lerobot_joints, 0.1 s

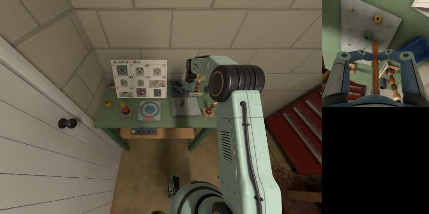R joints -12 48 67 -1 58 12, 605 137 104, 0 1 -100, 100 2 0, 9, tips 0 -13 132, 11 6 132, -10 6 132. Torso joints 292. Base. Camera 43 223 713, 57 10 -82, 18 -98 0
{"j1.pos": -12.4, "j2.pos": 48.0, "j3.pos": 67.3, "j4.pos": -1.3, "j5.pos": 58.2, "j6.pos": 11.8, "grip.pos": 6, "thumb_x.pos": 0.0, "thumb_y.pos": -13.1, "thumb_z.pos": 132.1, "index_x.pos": 11.3, "index_y.pos": 6.2, "index_z.pos": 132.1, "middle_x.pos": -10.1, "middle_y.pos": 5.5, "middle_z.pos": 132.3, "t1.pos": 292.2, "forward.pos": 0.0, "left.pos": 0.0, "turn_left.pos": 0.0}

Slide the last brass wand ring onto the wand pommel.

{"j1.pos": -12.4, "j2.pos": 48.2, "j3.pos": 67.4, "j4.pos": -1.3, "j5.pos": 57.8, "j6.pos": 11.8, "grip.pos": 0, "thumb_x.pos": 0.0, "thumb_y.pos": -12.6, "thumb_z.pos": 131.6, "index_x.pos": 10.3, "index_y.pos": 5.2, "index_z.pos": 131.0, "middle_x.pos": -9.2, "middle_y.pos": 4.6, "middle_z.pos": 131.2, "t1.pos": 292.2, "forward.pos": 0.0, "left.pos": 0.0, "turn_left.pos": 0.0}
